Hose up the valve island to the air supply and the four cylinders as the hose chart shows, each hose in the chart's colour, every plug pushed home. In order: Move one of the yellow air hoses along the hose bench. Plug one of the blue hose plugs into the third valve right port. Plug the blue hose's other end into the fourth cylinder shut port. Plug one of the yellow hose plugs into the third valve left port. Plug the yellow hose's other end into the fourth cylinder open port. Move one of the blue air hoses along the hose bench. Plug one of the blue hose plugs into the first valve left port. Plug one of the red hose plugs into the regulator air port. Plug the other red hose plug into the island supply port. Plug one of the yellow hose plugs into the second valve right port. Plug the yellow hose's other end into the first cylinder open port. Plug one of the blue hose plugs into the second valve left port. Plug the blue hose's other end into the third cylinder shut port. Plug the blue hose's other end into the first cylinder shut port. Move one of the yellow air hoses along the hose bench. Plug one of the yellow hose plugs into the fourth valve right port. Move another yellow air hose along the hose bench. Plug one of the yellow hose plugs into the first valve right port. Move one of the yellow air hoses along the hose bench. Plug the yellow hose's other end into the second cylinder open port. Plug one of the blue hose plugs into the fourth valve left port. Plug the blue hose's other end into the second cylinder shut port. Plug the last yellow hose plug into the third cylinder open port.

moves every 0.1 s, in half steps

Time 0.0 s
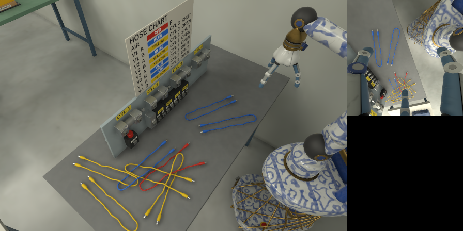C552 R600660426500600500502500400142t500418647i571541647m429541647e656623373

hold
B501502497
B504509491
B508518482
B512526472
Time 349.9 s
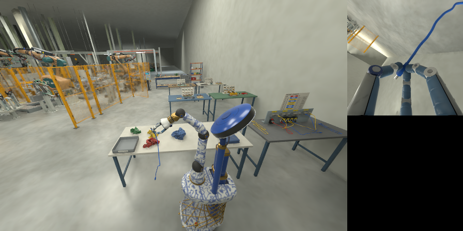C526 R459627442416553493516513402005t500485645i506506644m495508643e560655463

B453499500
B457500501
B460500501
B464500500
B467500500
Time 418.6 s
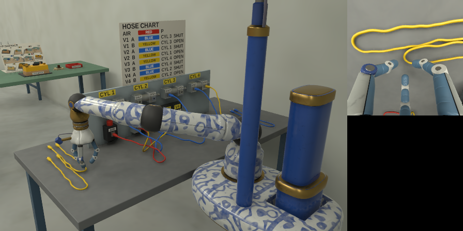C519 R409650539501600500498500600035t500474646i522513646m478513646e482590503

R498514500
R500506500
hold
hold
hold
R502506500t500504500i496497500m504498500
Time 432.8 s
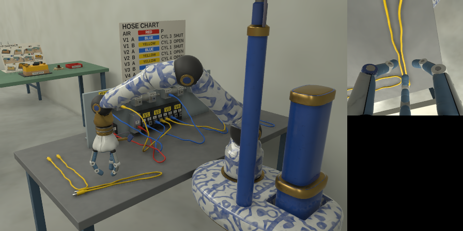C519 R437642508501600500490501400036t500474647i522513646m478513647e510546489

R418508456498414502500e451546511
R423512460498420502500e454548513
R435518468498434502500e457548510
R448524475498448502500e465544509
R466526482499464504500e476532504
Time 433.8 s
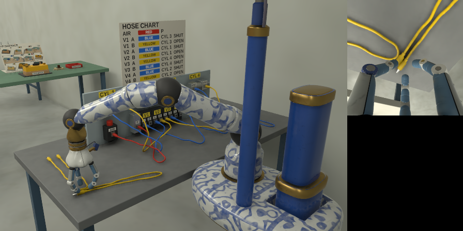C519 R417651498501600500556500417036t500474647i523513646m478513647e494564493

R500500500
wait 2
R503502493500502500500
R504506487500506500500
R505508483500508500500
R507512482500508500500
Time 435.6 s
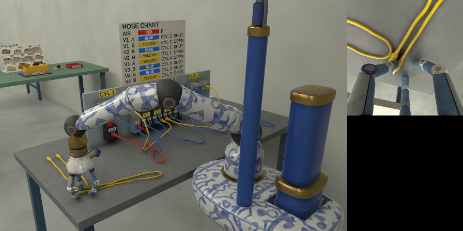C519 R418655495499600501551501414034t500476645i523513646m478513647e495565490

R500510502498500498500
R497506507t500494504
R494506509
R492502514t500499500
R494504513t500499500
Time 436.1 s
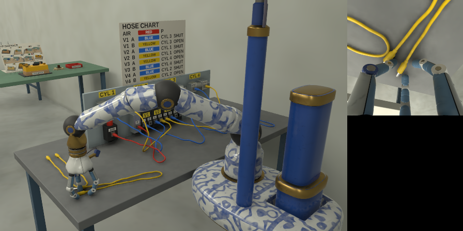C519 R417656497500600500551500414037t500472648i523513646m478513647e494566491

R494504511t500499500
Rt500499500
hold
hold
R502504500500498500500
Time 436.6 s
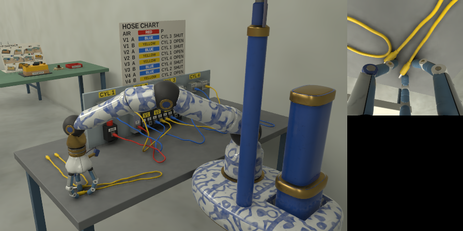C519 R416656498500600500551500414035t500474647i523513646m478513647e493566492

R506504497500496500500
R507506495500494498500t500498500
R507508497500494498500
R506508497
Rt500501500
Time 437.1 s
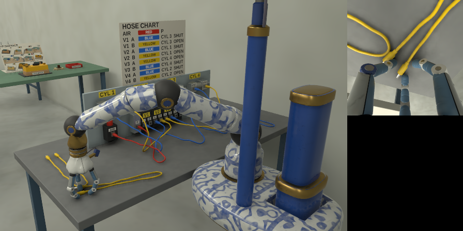C519 R417656497499600501555501416037t500471647i522513646m478513646e494565492

Rt500504499i497498499m504498499
Rt500508498i492495497m509495497
Rt500513495i486492493m515492493
Rt500519492i479488488m521488488
Rt500520490i477487485m522487485
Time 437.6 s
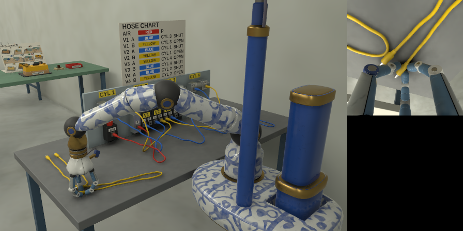C519 R418657497500600501555501416010t500482643i509506640m491506641e494566492

Ri485490490m515489489
Rt500518492i486489491m512488492
Rt500512495i492492496m505491497
hold
Rt500514493i490490492m508489493
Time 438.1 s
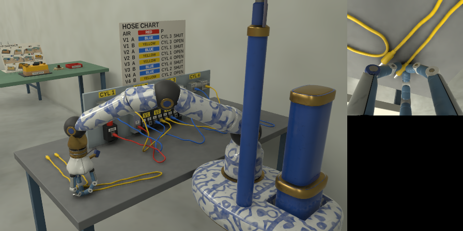C519 R418657497500600500555500416007t500483644i507506641m494506641e494566492

Rt500517491i487489490m510488491
R500504500t500518490i486488488m511487489
hold
R500506500m511486490
R500508500
R500510500
Ri487487489m510485490
R500512500
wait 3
Ri488487489m509485490
R500510500
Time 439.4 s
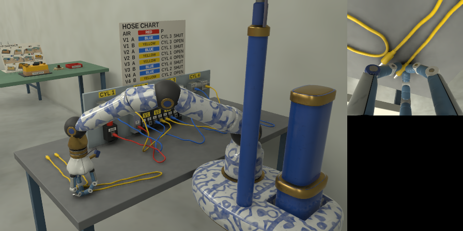C519 R418657497500600501555501416006t500483643i507505641m494506641e494566492

R500502500m508485491
R500492500
R500484500t500519489
R500476502t500515492i495490495m501488496e506492497
R500472502t500514493i497491496m499488497e506492497
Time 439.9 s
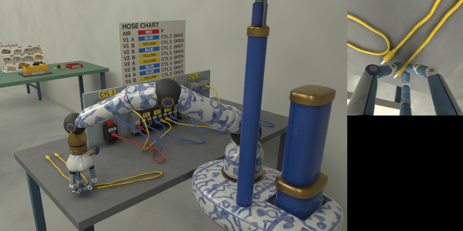C519 R418653497500600500555500416006t500483643i507505641m494506641e494565492

R500470500e506490499
R500470500
R500474500
R500486500
hold
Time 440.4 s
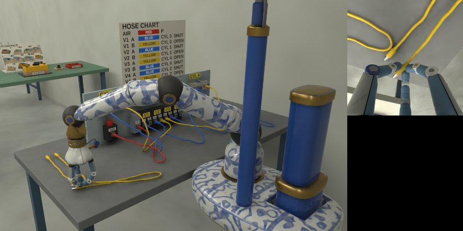C519 R418647497500600500555500416007t500483644i507505641m493505642e496562492

Rt500516492i498490496m499489497
hold
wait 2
Rt500517490i497490495m500488496
hold
Rt500518490i496489495m501487496
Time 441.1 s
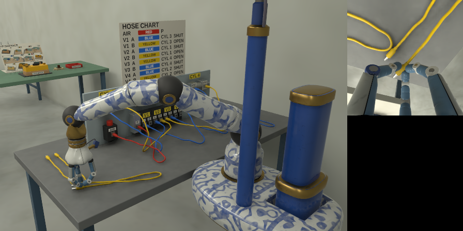C519 R418648497500600500555500416007t500483644i507505641m493505642e496562492

Rt500519489i496488494m501487495
Rm502486495
Rt500520488i495488493
Ri495487493
Rm502486494
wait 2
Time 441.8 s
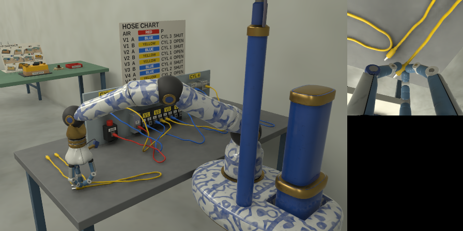C519 R418648497500600500555500416007t500483643i507505641m493505642e496562492

hold
R502492502
R507482505500502500500
R518470509500504500500
R527456515500506500500
R543440522502508500500
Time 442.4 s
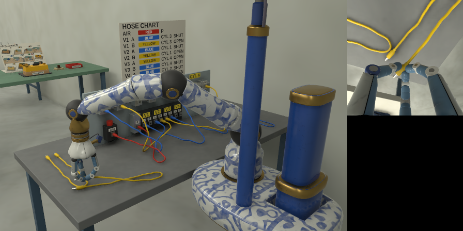C519 R421641499500600500552500415007t500483643i507505641m493505642e499556492

R554430528502510500500i495485492m503485494
R565424532500514500500t500522487i492484491m506484492e564434506
R570422538500514500500t500521487
R572422537502514500500t500520488m505484492
R573422539502516500500i493484490
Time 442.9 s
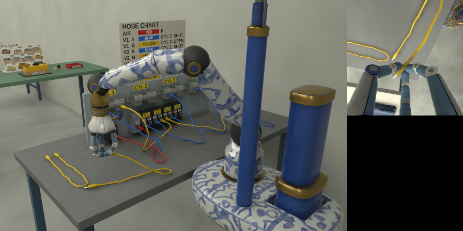C519 R438621508498600501542502409006t500483644i507505642m493505642e518538496

R575428541502516498500
R578436546502514498500
R581450550502514500500
R585460553502516500500
R588472559502516498500
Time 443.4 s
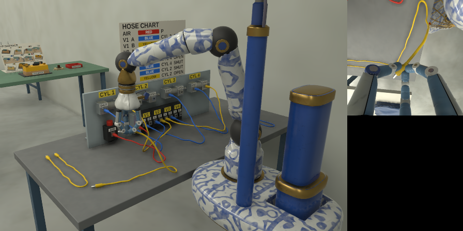C519 R460606521497600502528503404006t500483644i507505641m493505642e541525507

R589484562502514498500
R590490564502514500500
R594490568502514500500
R594490566502516498500i494484491m504484493e592500568
R592490564502516498500e594508566
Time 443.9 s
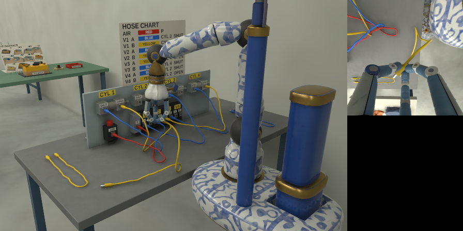C519 R485603538496600503514503401006t500483644i507505641m493505642e566522524

R592492566502514500500
R592494566502514500500
R590498568502516500500
R584504569502516500500
R585512571502516498500
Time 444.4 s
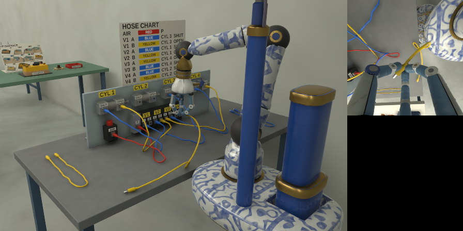C519 R510602557495600504500504400006t500483644i507505641m493505642e591528534

R583518574502514498500e560526505
R582522576502514500500e555526502
R580524577502516500500e546520495
R579524575504516499500e537518493
R580526577504516499500
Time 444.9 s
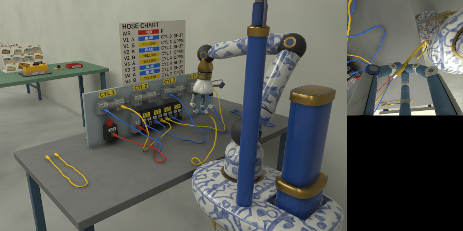C519 R532609577495600504486504401006t500483644i507505641m493505642e605535534

R580526578502516500500
R578524579502514502500
R572524580504514501500
R560522580504516499500e508510521
R538520582502516500500
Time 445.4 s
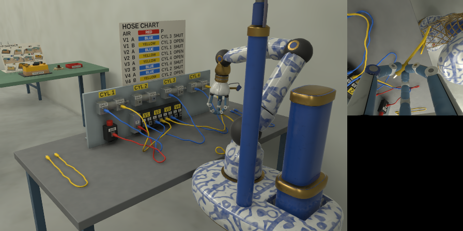C519 R552616598494600505472503404006t500483644i506505641m493505642e611539537

R514516587502516500500i495483491m505484492
R487510590504516499500
R465506592504516501500
R449504595504516501500
R441502597504516501500
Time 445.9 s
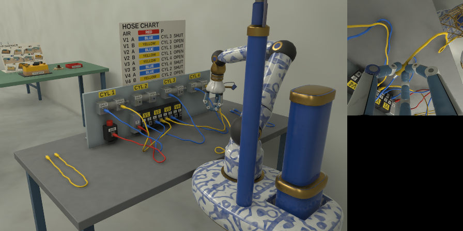C519 R547620622493600506459503409006t500483644i507504641m493505642e602543556

R437502597502516502500
R435504598502516502500
R436508594504514501500
R441514588504514501500
R448528579505516503500
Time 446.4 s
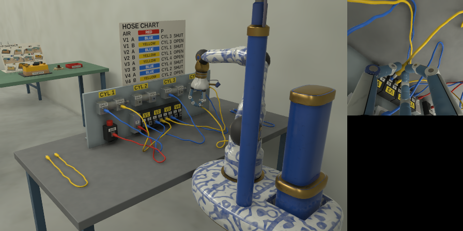C519 R531622647493600506447502415006t500483644i507504641m493505642e585555579

R454542570505516503500
R462552556504514501500
R470558544504510501500
R476556535504508501500
R479548528502506502500
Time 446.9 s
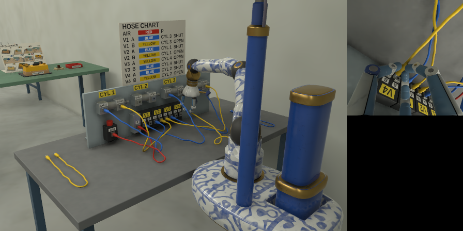C519 R521637661492599508438502422006t500483644i507504641m493505642e573569590

R484534521
R487522515i496484492
R492514510
R495508507
hold
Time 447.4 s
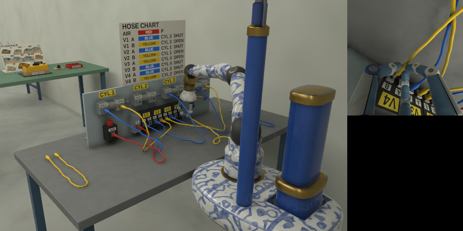C519 R518643665492599508437502422006t500483644i507504641m493505642e569574593

R498500500
hold
hold
R501504504502502502500
R502506510500506502500
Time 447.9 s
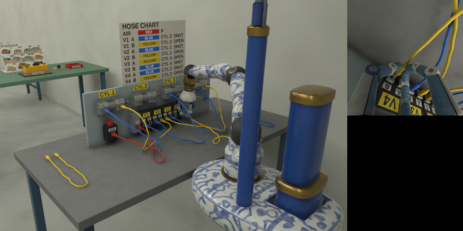C519 R518644665492599509437502423006t500483644i507504641m493505642e570574593

R498508511
R491508508
R489506504
R491504506
R493504505
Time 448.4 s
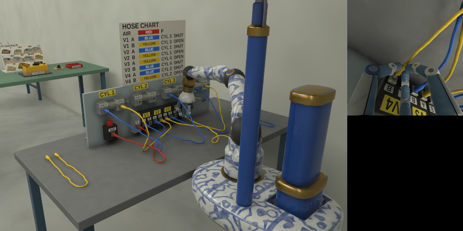C519 R516646667492599509435501424006t500483644i507504641m493505642e567577594

R494502503
R496498503502500500500t499519489m506484492
R496498503
R498496502502500502500
R497492505
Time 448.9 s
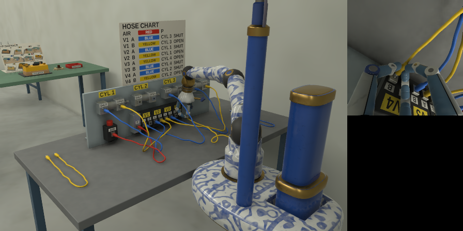C519 R515646668491599510435502424006t500482644i507504641m493504642e566577594

R497490505502500502500t499521488
R495492505
R496492503502500502500
Rt500522487m505484491
hold
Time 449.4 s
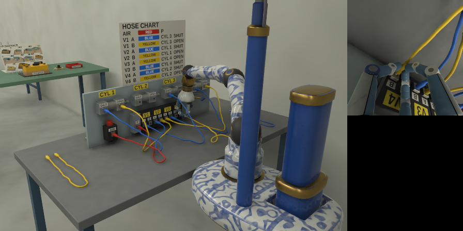C519 R515644668491599511435502424006t500482644i508503641m493504643e566577594

hold
R498496502505500505500
R498496502510502510500
R498494500515502513500
R498494500517502515500
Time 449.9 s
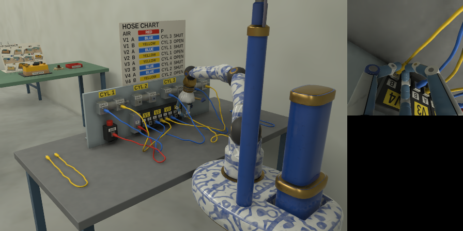C519 R515644669485597517434503425007t500482644i508503641m494505643e572574593

R495494505512502512500e522480490
R490496510
R488496512503500504500t500518491i482492487m515490486
R488500512
R490504510t500514494i475489483m511495492
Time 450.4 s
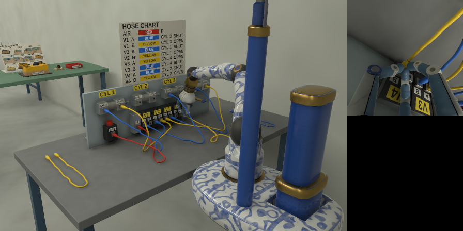C519 R514643670480595522433504426001t500489641i512506644m500500637e574572591

R491502506
R496504499
R504506491t500509495i486487488m507496495
R504506491t500506497i491490492m503499499
Rt500502499i496493496m498502502
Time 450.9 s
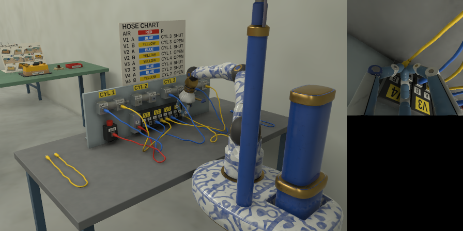C519 R514643670480595523433504426000t500489642i506508642m499500638e575571591

Rt500491505i504498504m492506509
hold
Ri502499503m494505507
R500504502i498498501m501500502
R499500504500498498500i501500500m503498500
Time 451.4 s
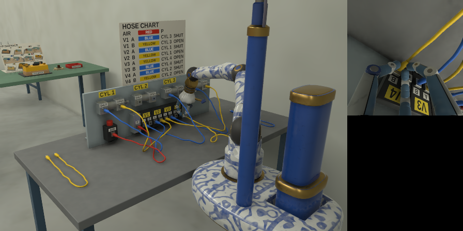C519 R514643669480595523433504426011t500480647i510506647m492505647e575572591

R495498507m504497500
R493498507500498500500t500507498i492495496m507496496
R492498510500498500500t500516492i479488487m516490487
R490500512t500522488i474484480m522486480
R490500512t500521488i473484478m523485478
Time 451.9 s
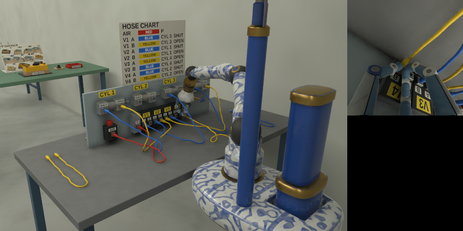C519 R512643671480595522434504425002t500487644i508505646m498504645e572573592

R490502512t500515492i476486482m519487483
R490502512i475485481m519486482
Rt500515491i474484479m520485481
R495502505t500516491i473484478m520485480
R502502498i472483477m521484479
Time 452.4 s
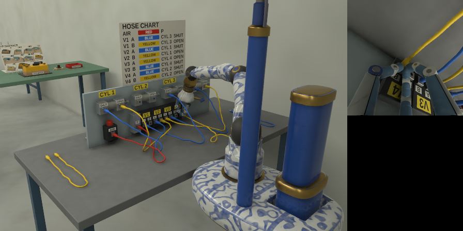C519 R512642671480595523435505424001t500487644i508505646m499504644e573573592

R503502495t500517490i472483476
hold
hold
R498502500i473484477
R496502503
R493500505
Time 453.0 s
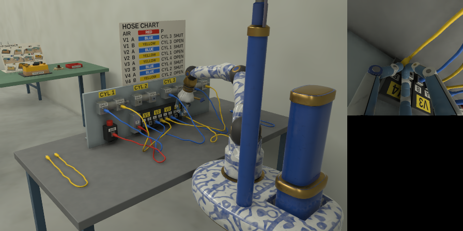C519 R512642671480595523435504425001t500487644i507505646m498502644e573573592

R490498510
R486498513
R481500518
R481502520t500513492i475486481m517489484
R480502522t500508496i479488485m510493490
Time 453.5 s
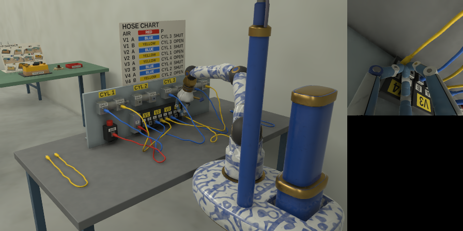C519 R511642672479595524436505424001t500490642i511505647m504500642e572574592

Rt500507497i479489487m508494492
R485504517i477488486m508493491
R492504510t500508496i475487484m508492490
R498504502t500509496i474486483m510491489
R498504500493504497500t500510495i473486482m511491488
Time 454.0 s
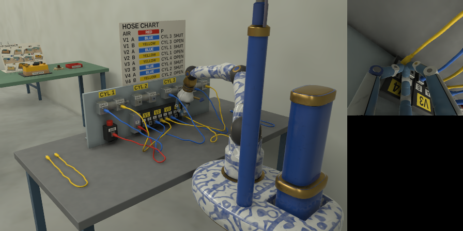C519 R511642672479594525436506424001t500489643i511505647m503500643e573573592

Rt500511495i473486482m513491487
Rt500512494i473485481m514491486
Rt500513493i472485480m515490485
R496504503i472485479
R498502502498502498500t500508496i480489486m507495491
R498500500500500500500t500497501i496499495m491504500
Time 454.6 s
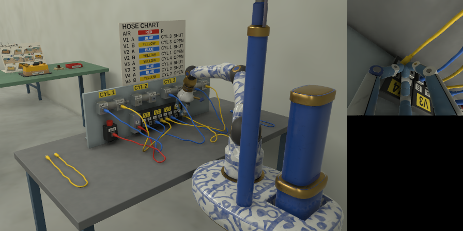C519 R511642671479595525436506424000t500489643i510505647m503499643e573573592

R498496498t500490504i508505500m480511504
R498490498498502502500t500490503i509505500m478512504
R499484496501506506500m476512506
R503482495503512507500m477509504
R505482495504514511500m480506503
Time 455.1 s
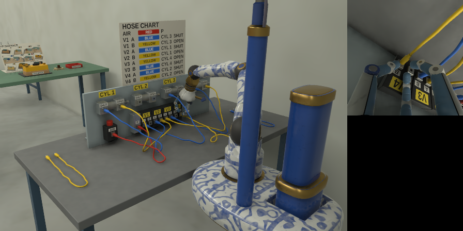C519 R513639670475592529432504427026t500478646i518510646m485513645e578569590

R507482495505516515500m483504502
R507486497507516515500m485502502
R506490497504512511500m487500502
R502496500501506506500m490497502
Rm492497502
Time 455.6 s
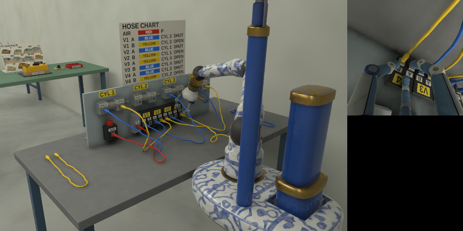C519 R514636669469588535425500433032t500478646i519511646m475516647e584565586

R498498502500502502500m494496502
Rm496495501
Rm497495501
Rm498495501
R500506500m499496500
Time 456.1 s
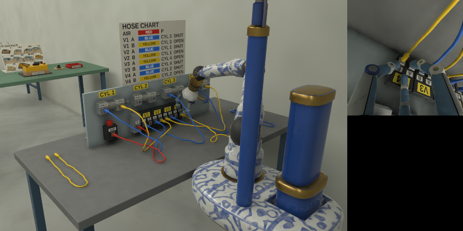C519 R514636669468588535425500434030t500478646i519511646m476511648e585565586

R500512500m500497500
R498518502m501498500
R498524502m502499500
R498526502
R498526502m501500499
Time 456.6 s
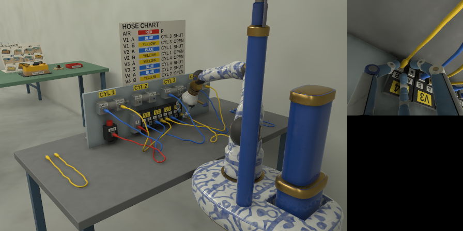C519 R514642669469588535425500434028t500478646i519511646m479508647e585567587

R498522502m501501499
R500518502m501502500
R499518504
Rm503502500
Rm504503500
hold
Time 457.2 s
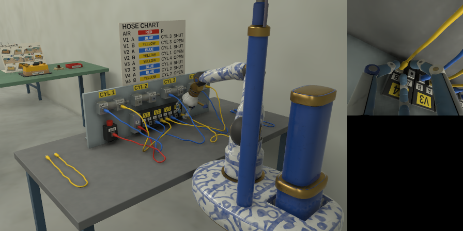C519 R514643669467587537425500434028t500478646i519511646m477508646e586568587

Rt500502500i498499500m502504500
Rt500505500i497498500
Ri497498500m501504500
Rt500505500i496498500m500504501
R496514503t500505500i496498500m500504501
Rt500499500i496498500m500504501
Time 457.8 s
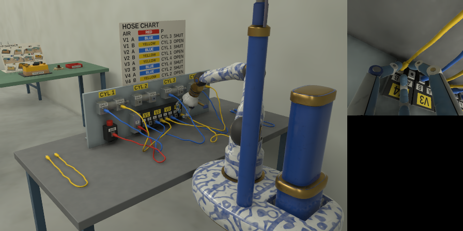C519 R514643669467587537425500434022t500484647i514508646m476510646e586568587

Rt500499500i499499500
Rt500506497i494496496m507500498
hold
hold
hold
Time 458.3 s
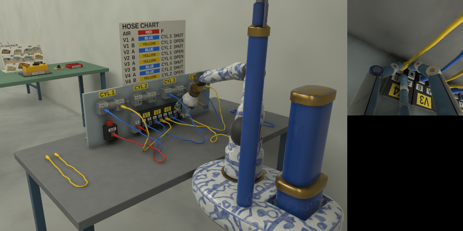C519 R514643669467587537425500434020t500486646i512508645m477509645e586568587

hold
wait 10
R495512505
R492510510
R488510512
R485510515
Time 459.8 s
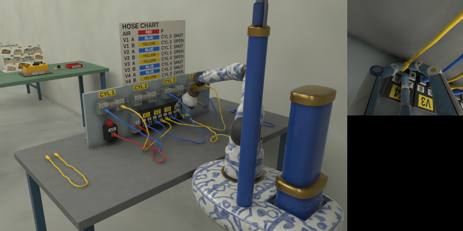C519 R514643670468588536425500434016t500487645i514509645m485509643e585569588

R484506513i493495497m497501502
R484508513t500505499i491494497m494501503
R488508510t500504499i495494498m495501503
hold
R494510503
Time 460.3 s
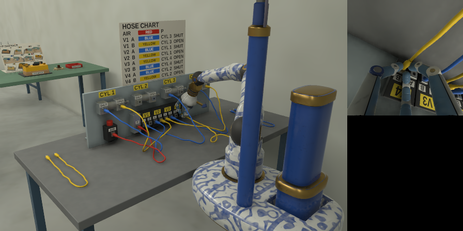C519 R513643671468588536425500434012t500487646i511510646m490509642e583570589

R500510498
hold
R498508498
hold
hold
hold
